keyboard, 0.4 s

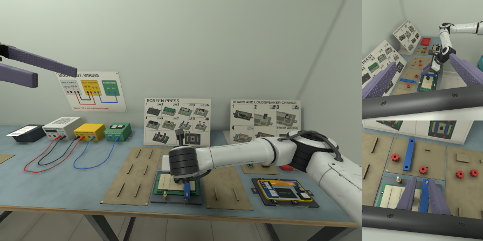R 12 410 357, 3 77 63, 100 -1 -4, 29. L -268 35 269, 89 38 24, 27 -3 -96, 128. Base. Camera 506, 0 48 88, 100 0 0

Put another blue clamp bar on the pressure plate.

R> a32 f21 w77 i1 z11
